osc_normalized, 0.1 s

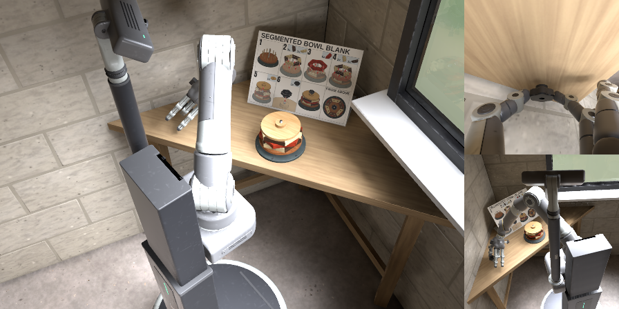R 319 557 52, -29 55 -79, -90 -43 3, 42, tips 0 -33 175, 30 109 169, 0 31 177, -30 111 167. Base. Camera -348 -732 1355, 37 55 -75, 79 -61 -6

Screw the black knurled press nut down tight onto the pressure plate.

[0.013, -0.034, -0.030, 0.000, 0.000, 0.000, 0.65, 0.000, -0.006, 0.006, 0.000, -0.009, 0.004, 0.000, 0.007, 0.006, 0.000, -0.015, 0.011, 0.000, 0.000, 0.000]
